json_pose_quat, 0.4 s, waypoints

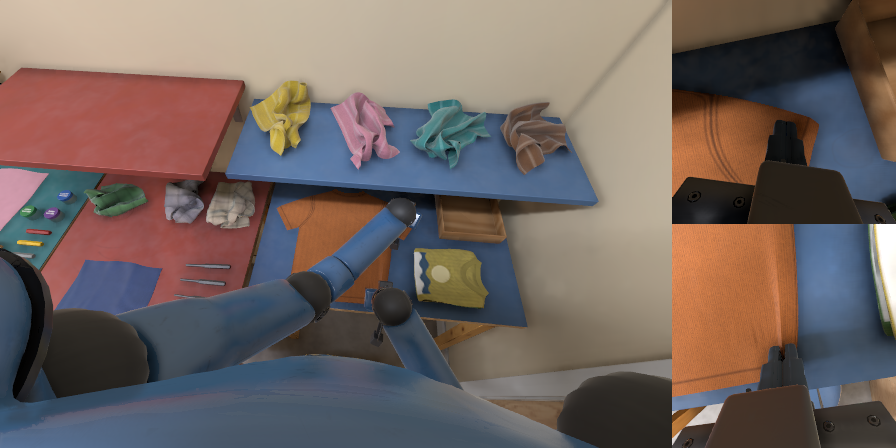R 345 -89 818, 37 0 -93, 0 -100 0, 5. L 616 -163 825, 51 -23 -83, -42 -91 0, 0. Base. Camera 97 7 1601, 51 6 -86, 11 -99 0
{"right": {"position": [0.345, -0.089, 0.818], "rotation": [0.000, -0.982, -0.001, -0.190], "gripper": 0.005}, "left": {"position": [0.616, -0.163, 0.825], "rotation": [0.062, 0.933, -0.204, 0.289], "gripper": 0.000}, "base": [0.000, 0.000, 0.000]}

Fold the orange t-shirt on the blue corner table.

{"right": {"position": [0.345, -0.089, 0.815], "rotation": [0.000, -0.982, -0.001, -0.188], "gripper": 0.006}, "left": {"position": [0.615, -0.161, 0.826], "rotation": [0.050, 0.950, -0.212, 0.224], "gripper": 0.031}}
